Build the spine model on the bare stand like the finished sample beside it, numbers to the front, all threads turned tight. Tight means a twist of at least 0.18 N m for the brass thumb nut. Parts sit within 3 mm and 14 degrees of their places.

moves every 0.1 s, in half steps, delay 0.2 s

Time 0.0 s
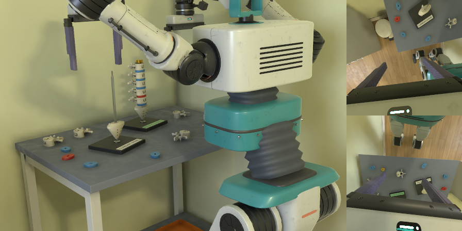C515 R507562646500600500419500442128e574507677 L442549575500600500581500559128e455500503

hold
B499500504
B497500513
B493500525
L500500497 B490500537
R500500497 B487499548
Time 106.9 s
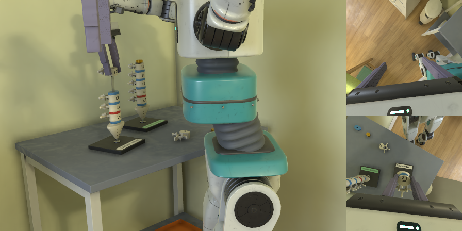C515 R442566648518598489450500413044e494514693 L464524467500600500499500600128e531474437

hold
hold
hold
R500512500
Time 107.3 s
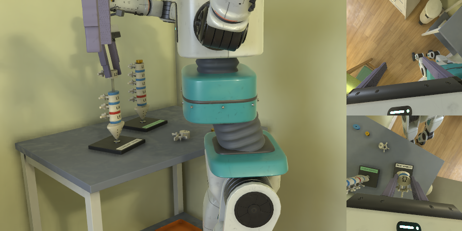C515 R442568648518598489450500413044e494515693 L464524467500600500499500600128e531474437

R500524500
R500534500
R499540502
R500538500
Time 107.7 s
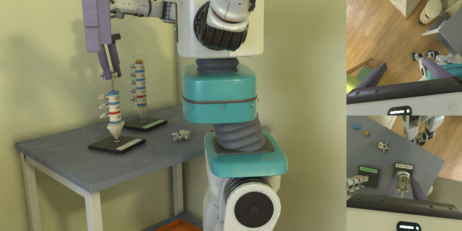C515 R442571648518598489450500413044e494516693 L464524467500600500499500600128e531474437

R500530500
R500520500
R500514500500500500518
hold
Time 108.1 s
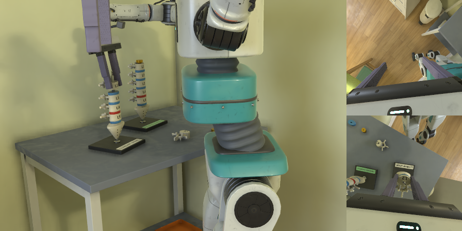C515 R442579648518598489450500413044e495518693 L464524467500600500499500600128e531474437

hold
hold
hold
hold
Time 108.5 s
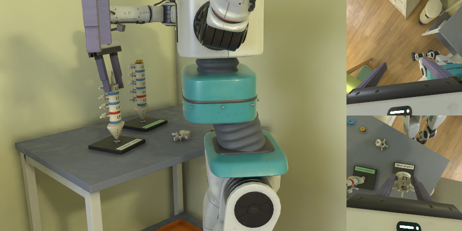C515 R442581648518598489450500413062e495518693 L464524467500600500499500600128e531474437

R500474500
R500444500e497482498
R500414500e495472496
R498394499500502500500
R499384489502512501500
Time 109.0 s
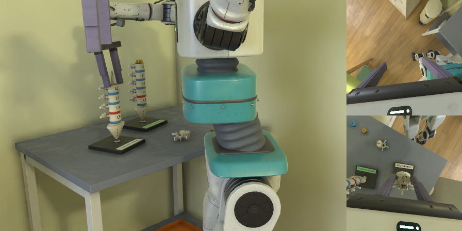C515 R442575648518598489450500413062e495516693 L464524467500600500499500600128e531474437

R496386472503524502500
R492402445505536504500
R485422418506546505500
R482452395506554505500e448458462
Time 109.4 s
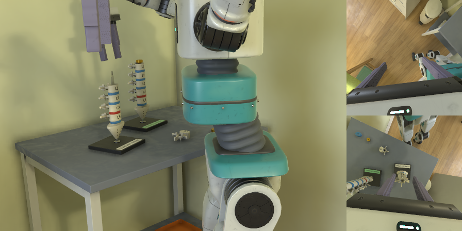C515 R442550646515598489442499418062e491509691 L464524467500600500499500600128e531474437

R481480384506556505500e446458456
R481504381506556505500e444464449
R478520382506556505500e440472441
R478534384508554503500e437476431
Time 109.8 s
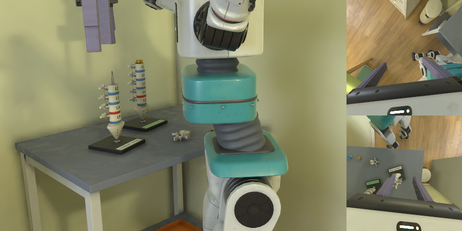C515 R438538624507599490416500446062e480500682 L464524467500600500499500600128e530474437

R481544387506554502500e439478422
R481550397506552502500
R483550414506548502500
R488544443504538501500
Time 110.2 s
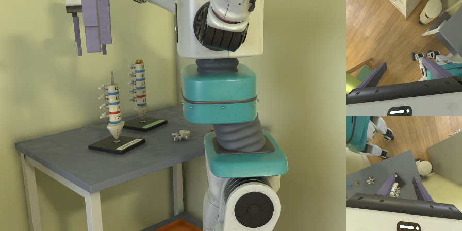C515 R434545598501600496401501486062e466494667 L464524467500600500499500600128e531474437

R493534469503528500500
R497520488
R500506497499504502500
hold
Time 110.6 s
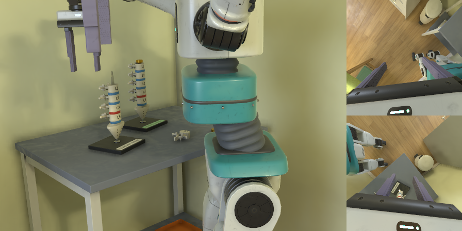C515 R431554585500600500401500515062e458493655 L464524467500600500499500600128e531474437

R500500500
hold
B500500495
B500500486
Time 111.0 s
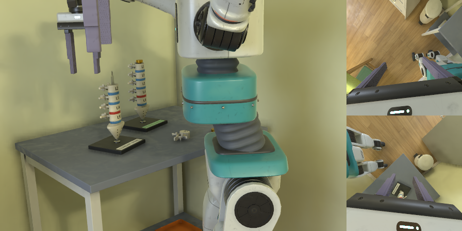C515 R431554585500600500402500517062e458493655 L464524467500600500499500600128e531474437

B500500476
R500500503 L499500502 B500500467
L499500502 B500500459
B500500451
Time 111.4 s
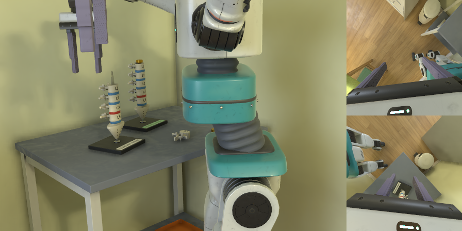C515 R432555589500600500402500521062e462493658 L461524470500600500503500600128e526474437

R499500502 L499500502 B500500443
B500500437
B500500432
R502500501 B500500427
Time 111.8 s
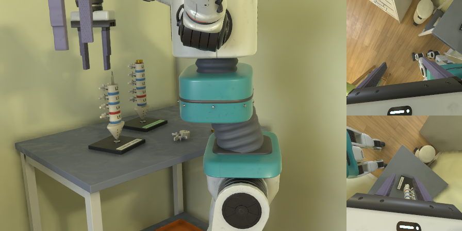C515 R438554604500600500406500535062e477493668 L448524483500600500517500598128e507474440

B500500424
B500500422
B500500421
B500500422
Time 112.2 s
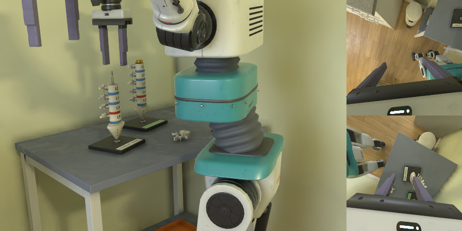C515 R450555625500600500417500555062e503494678 L433524505500600500539500592128e481474450

B500500424
B500500427
B500500430
B500500436
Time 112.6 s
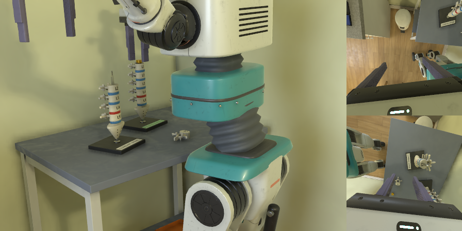C515 R468555644500600500432500574062e532494683 L422524531500600500560500580128e456474467

B500500442
B500500449
B500500457
R498500499 B500500465
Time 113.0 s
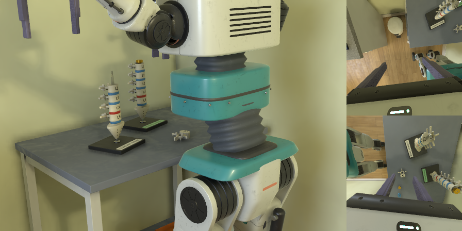C515 R486555656499600500449500586062e557494681 L419524555500600500575500566128e439474485

L499500498 B500500474
B500500484
L499500498 B499500493
B493500499
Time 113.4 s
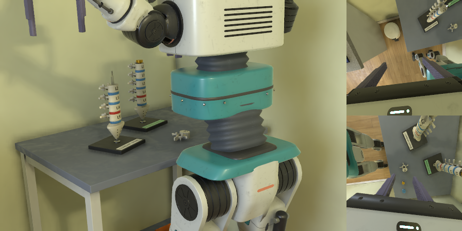C515 R497555661500600500459500591062e570494678 L419524568500600500582500557128e431474496

B482500501
R501498497 B468500500
B455500499
B446500499
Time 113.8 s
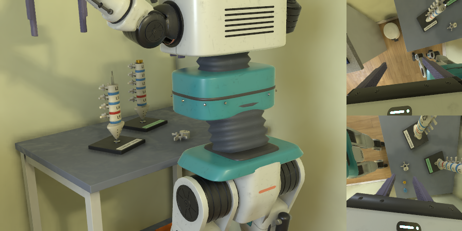C515 R500555659500600500460500592062e573494675 L420524567500600499582500557128e432474494

B442500499
B442500500
B444500500
B451500499
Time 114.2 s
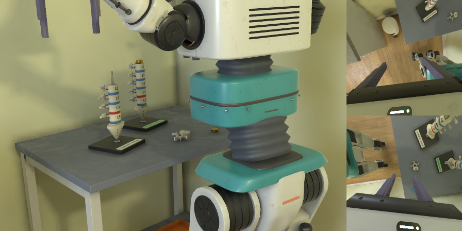C515 R513555640500600500460500592062e586494656 L434524548500600500583500556128e445474476

B460500499
B472500500
B486500500
B498500503
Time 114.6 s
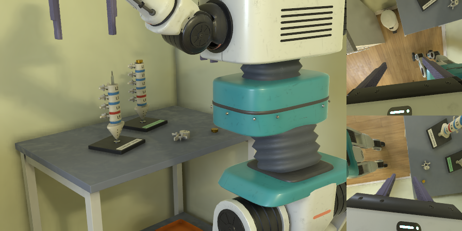C515 R526554621500600500460499592062e599493638 L446524529500600500583500556128e457474457

B502500512
B501500524
R499498496 L501500496 B500500536
B500500547
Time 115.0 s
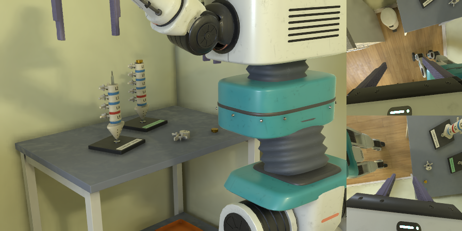C515 R526555619500600500459500591062e599493635 L448524525500600500582500557128e460474453

L499500498 B499500556
R498502500 B499500563
B500500569
L500500498 B500500573
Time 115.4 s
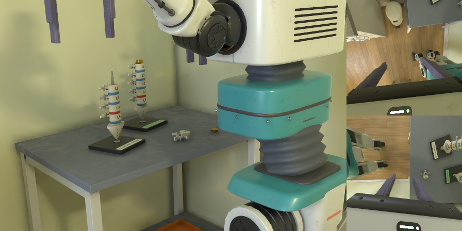C515 R512555612500600500446500584062e582493639 L448524509500600500573500568128e470475439

B500500575
B500500575
B500500572
B500500568
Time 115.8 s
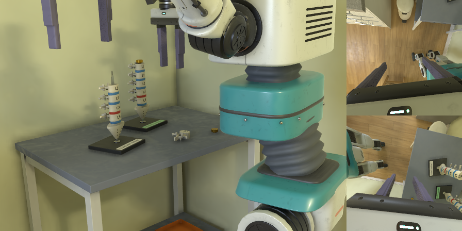C515 R493555598500600500429500570062e555493639 L453524482500600500556500583128e490475419

B500500562
B500500555
B500500546
B500500535
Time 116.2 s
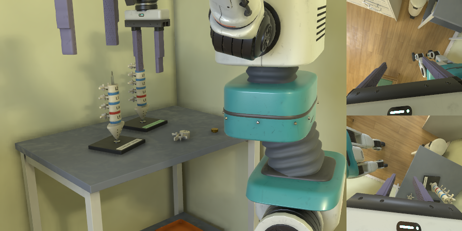C515 R477555580500600500416500554062e529493634 L463524459500600500537500593128e512475406

B500500524
R501500503 L499500502 B500500512
L499500504
hold
